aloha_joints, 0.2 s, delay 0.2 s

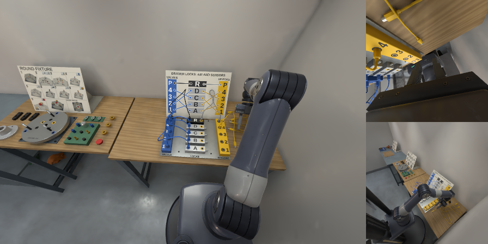R joints 17 50 65 -6 108 1, 435 -138 121, -69 12 -72, -27 -96 10, 30. Torso joints 502. Base. Camera 18 158 662, 63 4 -78, 6 -100 0
[0.301, 0.878, 1.135, -0.098, 1.890, 0.018, 0.27, 0.502, 0.000, 0.000, 0.000]

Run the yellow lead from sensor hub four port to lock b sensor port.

[0.324, 0.992, 1.118, -0.047, 1.865, -0.047, 0.27, 0.502, 0.000, 0.000, 0.000]
